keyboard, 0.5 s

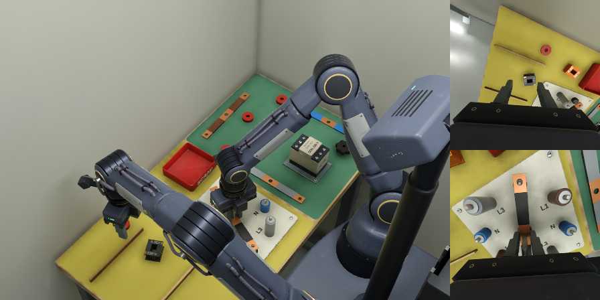R 15 1406 897, 1 100 0, 87 -1 49, 22. L -241 1302 808, 0 100 1, 36 -1 93, 52. Base. Camera 1458, 0 78 62, 100 1 0

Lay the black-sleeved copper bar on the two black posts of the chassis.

R> f14 x21
